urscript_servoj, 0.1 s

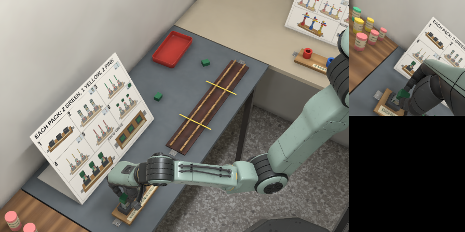R joints -38 19 99 -26 -90 39, 590 295 93, 1 -1 -100, 99 -14 1, 6, tips 20 38 148, 21 74 150, 8 54 76, -14 51 68. Torso joints 676. Base. Camera 132 928 1449, 26 -57 -78, -90 -43 1
servoj([-0.6546, 0.3236, 1.7295, -0.4550, -1.5680, 0.6809])
rq_move(241)
set_thumb([0.020, 0.038, 0.148])
set_index([0.021, 0.074, 0.150])
set_middle([0.008, 0.054, 0.076])
set_ring([-0.014, 0.051, 0.068])
set_torso([0.676])
set_base([0.000, 0.000, 0.0000])

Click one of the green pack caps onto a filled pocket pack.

servoj([-0.6545, 0.3203, 1.7204, -0.4552, -1.5571, 0.6862])
rq_move(255)
set_thumb([0.021, 0.055, 0.143])
set_index([0.023, 0.058, 0.145])
set_middle([0.008, 0.053, 0.076])
set_ring([-0.013, 0.051, 0.068])
set_base([0.000, 0.000, 0.0003])
